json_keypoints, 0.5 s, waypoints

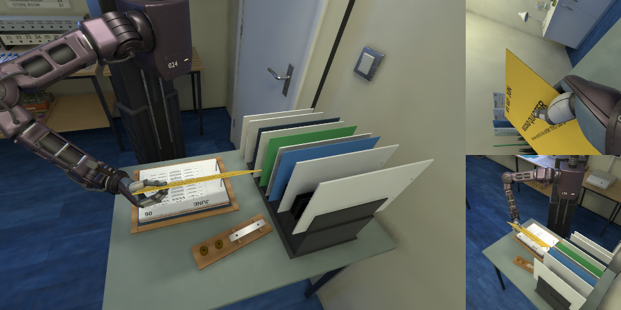R 383 -334 209, 61 75 26, 76 -48 -43, 0, tips 13 34 104, 17 45 105, 3 42 105, -10 39 102, -23 40 92. Base. Camera 703 -518 660, -39 61 -70, 81 59 6
{"arm": {"points": [308.9, -423.4, 177.4, 374.9, -329.1, 212.9, 390.2, -338.6, 204.2], "thumb": [12.9, 33.9, 104.2], "index": [16.8, 45.4, 105.0], "middle": [3.1, 42.3, 105.5], "ring": [-10.3, 38.8, 101.7], "little": [-22.9, 40.2, 91.7]}, "base": [0.0, 0.0, 0.000]}

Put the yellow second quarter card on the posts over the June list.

{"arm": {"points": [192.3, -375.8, 138.0, 276.7, -295.3, 167.9, 285.1, -300.0, 150.4], "thumb": [14.4, 47.7, 98.8], "index": [16.7, 38.4, 102.2], "middle": [3.5, 39.0, 103.2], "ring": [-10.1, 38.4, 101.2], "little": [-22.7, 40.8, 91.6]}, "base": [0.0, 0.1, 0.001]}
